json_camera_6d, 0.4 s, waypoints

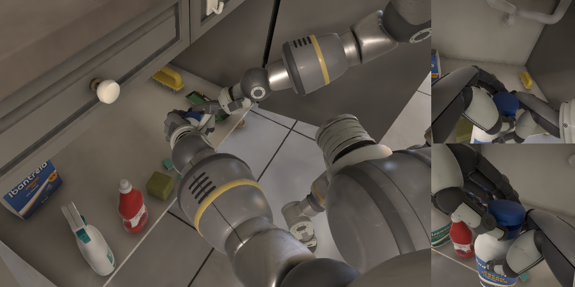R -54 -13 769, -32 88 34, -87 -42 28, 39, tips 14 14 105, 17 65 105, 3 65 105, -11 65 102, -23 60 92. L -50 -55 717, 40 -18 90, 89 34 -32, 33, tips 9 -17 104, 18 -62 105, 3 -64 105, -11 -60 102, -23 -59 92. Camera 869, 5 -63 -78
{"right": {"position": [-0.054, -0.013, 0.769], "rotation": [-0.387, 0.208, -0.898, -0.866, -0.417, 0.276], "gripper": 0.039, "thumb": [0.014, 0.014, 0.105], "index": [0.017, 0.065, 0.105], "middle": [0.003, 0.065, 0.105], "ring": [-0.011, 0.065, 0.102], "little": [-0.023, 0.060, 0.092]}, "left": {"position": [-0.050, -0.055, 0.717], "rotation": [0.245, -0.924, -0.293, 0.885, 0.336, -0.322], "gripper": 0.033, "thumb": [0.009, -0.017, 0.104], "index": [0.018, -0.062, 0.105], "middle": [0.003, -0.064, 0.105], "ring": [-0.011, -0.060, 0.102], "little": [-0.023, -0.059, 0.092]}}

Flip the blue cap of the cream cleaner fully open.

{"right": {"position": [-0.054, -0.013, 0.770], "rotation": [-0.388, 0.210, -0.898, -0.867, -0.414, 0.277], "gripper": 0.024, "thumb": [0.015, 0.055, 0.087], "index": [0.017, 0.043, 0.099], "middle": [0.003, 0.053, 0.102], "ring": [-0.011, 0.060, 0.102], "little": [-0.024, 0.060, 0.092]}, "left": {"position": [-0.053, -0.064, 0.709], "rotation": [0.209, -0.936, -0.282, 0.883, 0.305, -0.357], "gripper": 0.001, "thumb": [0.013, -0.037, 0.100], "index": [0.017, -0.047, 0.102], "middle": [0.003, -0.051, 0.103], "ring": [-0.010, -0.054, 0.101], "little": [-0.023, -0.054, 0.092]}}
